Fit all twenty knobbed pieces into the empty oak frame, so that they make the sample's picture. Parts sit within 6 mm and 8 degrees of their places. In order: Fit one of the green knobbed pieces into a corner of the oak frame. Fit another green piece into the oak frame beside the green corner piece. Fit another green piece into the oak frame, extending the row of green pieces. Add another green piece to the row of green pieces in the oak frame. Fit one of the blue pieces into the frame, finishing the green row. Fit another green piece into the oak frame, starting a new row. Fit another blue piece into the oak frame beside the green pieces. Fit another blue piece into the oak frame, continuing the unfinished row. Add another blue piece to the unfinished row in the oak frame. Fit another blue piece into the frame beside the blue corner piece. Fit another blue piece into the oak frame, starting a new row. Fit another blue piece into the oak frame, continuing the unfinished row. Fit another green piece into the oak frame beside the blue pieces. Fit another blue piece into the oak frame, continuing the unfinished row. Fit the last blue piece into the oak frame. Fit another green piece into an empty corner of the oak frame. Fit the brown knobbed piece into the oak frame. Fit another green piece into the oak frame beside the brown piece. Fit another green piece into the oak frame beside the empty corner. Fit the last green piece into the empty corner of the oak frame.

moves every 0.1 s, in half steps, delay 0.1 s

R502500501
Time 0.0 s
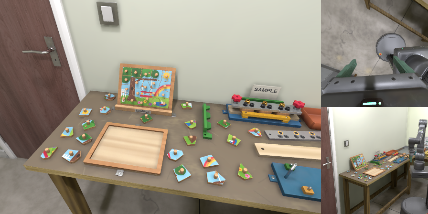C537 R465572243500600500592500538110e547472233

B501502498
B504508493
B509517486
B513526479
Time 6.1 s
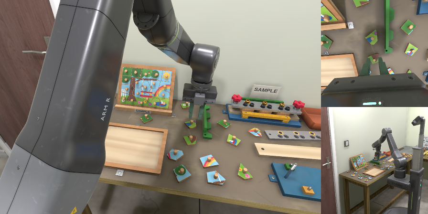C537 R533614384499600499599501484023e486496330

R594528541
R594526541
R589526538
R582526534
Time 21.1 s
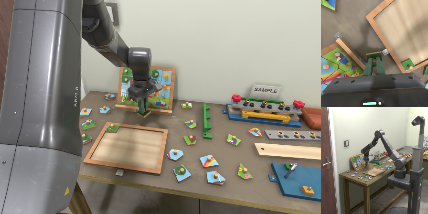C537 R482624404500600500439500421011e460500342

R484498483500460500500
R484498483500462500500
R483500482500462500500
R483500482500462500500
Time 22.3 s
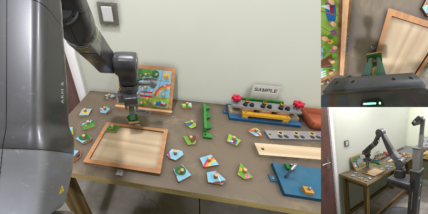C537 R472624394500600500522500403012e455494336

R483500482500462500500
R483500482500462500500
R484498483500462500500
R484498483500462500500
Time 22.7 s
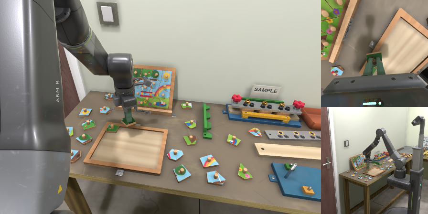C537 R468624390500600500549500413011e453493334

R484498483499462502500
R484500483499462502500
R488498485500462500500
R490500488500460500500
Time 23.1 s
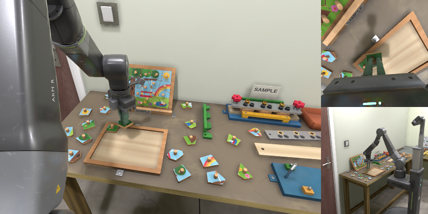C537 R465624387500600500572500431011e451491332

R493502492500460500500
R496508495500462500500
R497516496500462500500
R499522497500464500500
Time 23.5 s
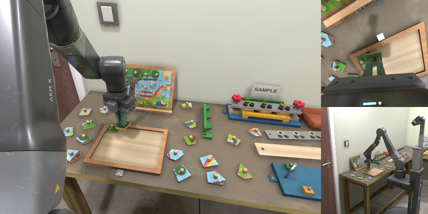C537 R463625385500600500589500455011e450491332

R501518498500474500500
R501512498502484501500
hold
R502500496500498500500
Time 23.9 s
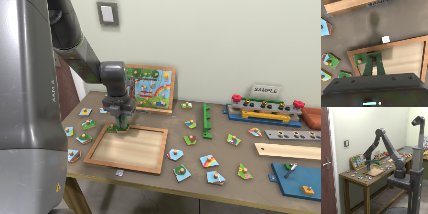C537 R463629385500600500597500474011e450493335

R501498498
hold
hold
R501502498
R501506498
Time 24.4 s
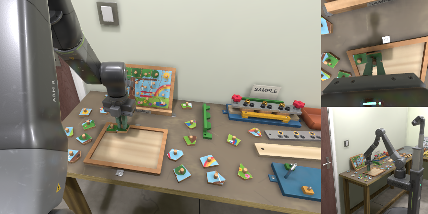C537 R463629385500600500597500475011e450493335

R501512498
R498514499
R498512499
R499508502
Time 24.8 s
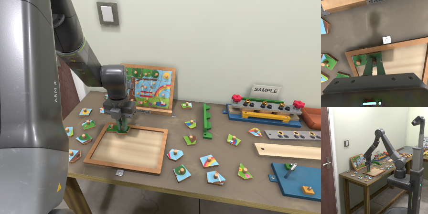C537 R463632385500600500597500475011e450495337

R500504500
hold
hold
R499500497500500500512
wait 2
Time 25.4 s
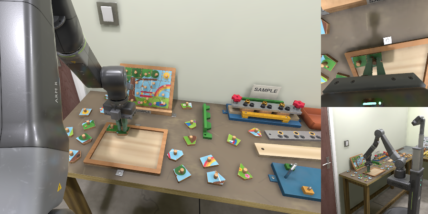C537 R463633386500600500597500475011e450496338

hold
R501498498
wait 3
R500482500
R498466499
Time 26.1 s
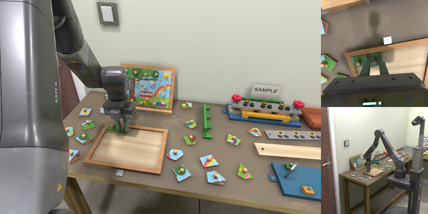C537 R463633385500600500597500475023e450496338

R490464502500506500500
R478472504500512500500
R453484511500516500500
R433494516500518500500
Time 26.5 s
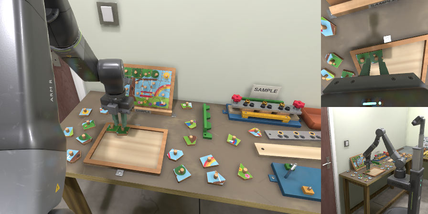C537 R460626386500600500596500471023e449492333

R420500519500520500500
R414500522502520501500
R411498523502518501500
R413498519500518500500
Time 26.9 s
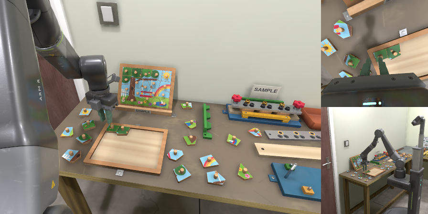C537 R446626390500600500591500459023e440494334

R423500518500518500500
R438502515502520501500
R461508509502520501500
R480512503499518502500
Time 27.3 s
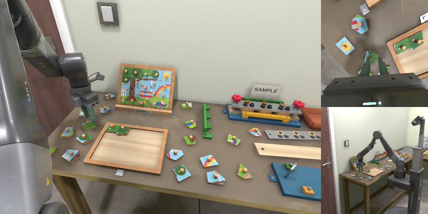C537 R428626394501600500585499447023e431497335

R495512502499512502500
R500508500502508501500
hold
R502500496500500500500
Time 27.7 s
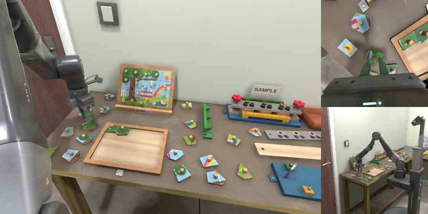C537 R424629396500600500578500437023e429498336

hold
hold
R501512498
R501524498
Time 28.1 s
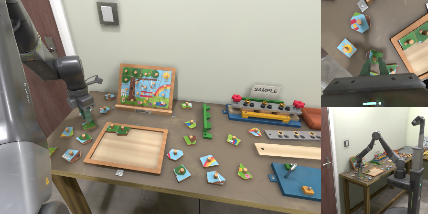C537 R424629396500600500577500437023e429499337

R501526498
R501520498
R502510496
R501502498
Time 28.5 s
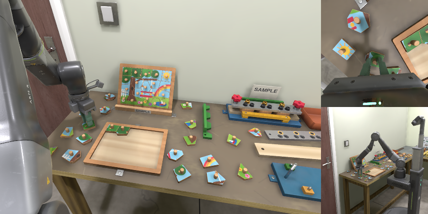C537 R424634396500600500577500437023e428501340

hold
R501498498500500500477
hold
hold
hold
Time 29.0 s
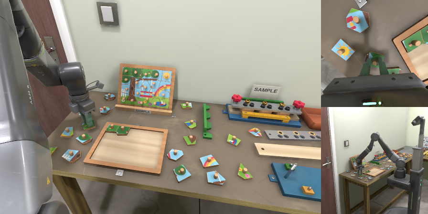C537 R424635395500600500578500437021e428502340

hold
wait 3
R501478498
R501460498500496500500
R504452497500486500500
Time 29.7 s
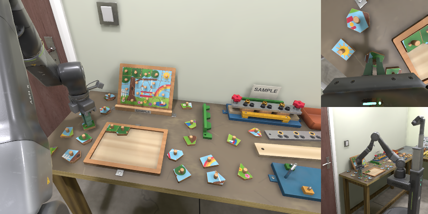C537 R424634395500600500578500437010e428501339

R509456496500476500500
R514468494500468500500
R520484492500464500500
R527494492500464500500
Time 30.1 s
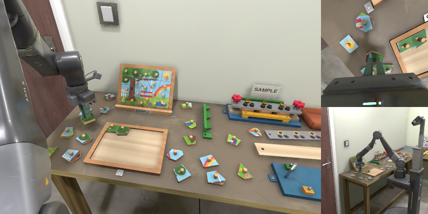C537 R426624395500600500587500450010e431496334

R532498490500462500500
R535498489500462500500
R535498489500462500500
R535498489500462500500
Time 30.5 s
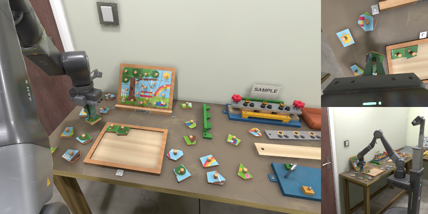C537 R431624394500600500596500473010e434495333

R535500489500462500500
R535498489500462500500
R535498489500462500500
R535498489500464500500
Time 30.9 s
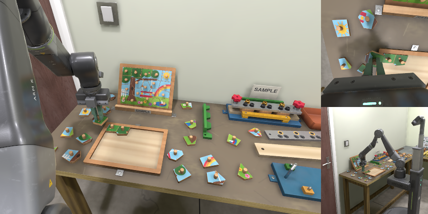C537 R440624392500600500600500506010e438493333

R533498488501464498500
R535498489501462498500
R535498489500462500500
R535500489500462500500
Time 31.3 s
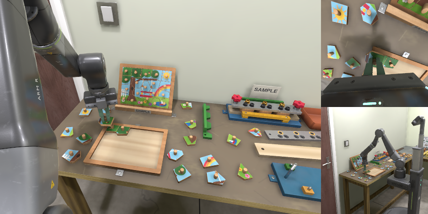C537 R447624390500600500594500533010e442492332

R535500489500462500500
R535498489500462500500
R534498491500462500500
R533498488500462500500
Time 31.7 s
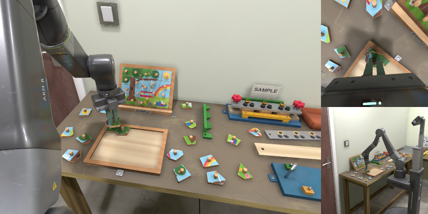C537 R455624388500600500581500559010e446492332

R533498488501462498500
R535498489501462498500
R534498491500462500500
R534500491500462500500
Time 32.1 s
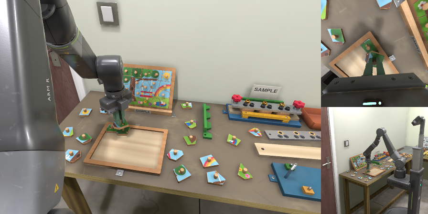C537 R462624386500600500561500579010e449491331

R535498489500462500500
R533498488500462500500
R532498490500462500500
R527500492501462498500
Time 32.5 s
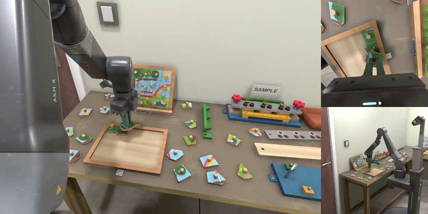C537 R469624384500600500536500593010e454491331

R523500492501462498500
R515502492500462500500
R509506496500464500500
R504516497500464500500
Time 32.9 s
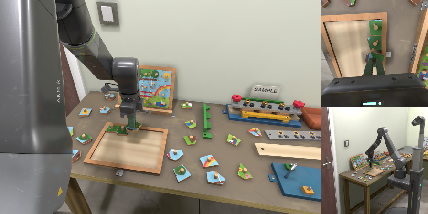C537 R474624383500600500507500600010e456491331

R501522498500464500500
R498520499500472500500
R499512497500484500500
R499504497
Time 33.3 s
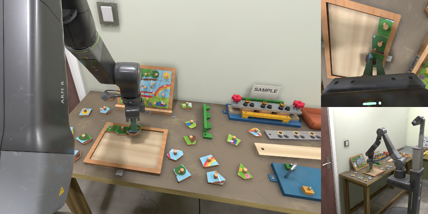C537 R475628383500600500483500598010e457493334

R501500498500498500500
hold
hold
R498502499
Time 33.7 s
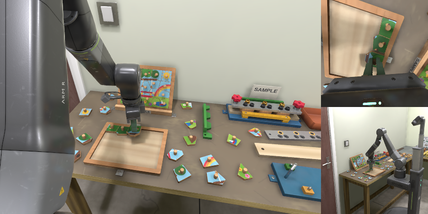C537 R475629382500600500479500598010e457493334

R498506499
R498510499
R500512500
R498512499
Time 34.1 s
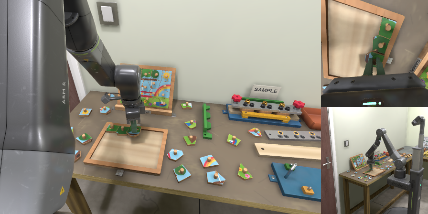C537 R475630383500600500479500598010e457494336

R498510499
hold
R500500500
hold
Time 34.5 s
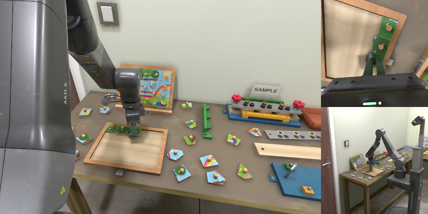C537 R474633383500600500479500598010e456495337

hold
R499500497500500500513
hold
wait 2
R501498498
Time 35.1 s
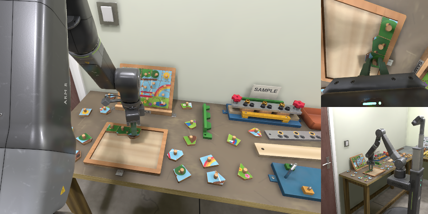C537 R474633383500600500479500598023e456495337

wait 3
R500482500
R501466498
R507464490
R517472480
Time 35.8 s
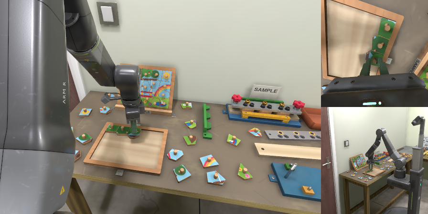C537 R475629383500600500479500598023e456493335

R532484465
R547494450
R560498437
R569500430
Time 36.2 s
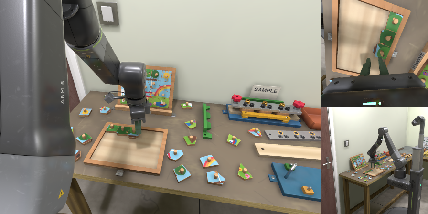C537 R481625376500600500479500598023e460490329

R570500428500502500500
R570498428
R570498428
R570498428501500498500
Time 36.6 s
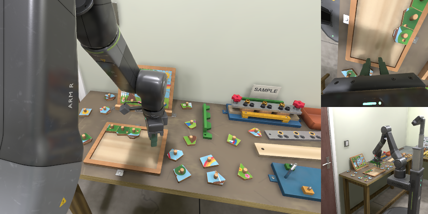C537 R496626361499600500480500598023e469487323

R570500428
R567500429
R557500440
R545502454498502499500
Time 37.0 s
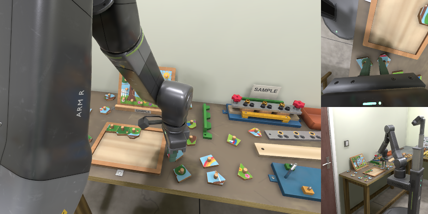C537 R510626348500600500480499598023e478485317

R527508471
R513514484
R504512493
R501510498
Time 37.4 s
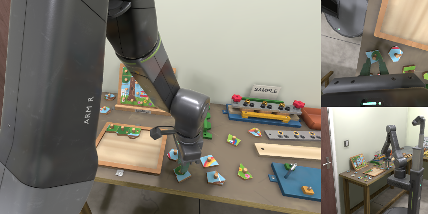C537 R518627339500600500481500598023e484486315

hold
hold
hold
hold
hold
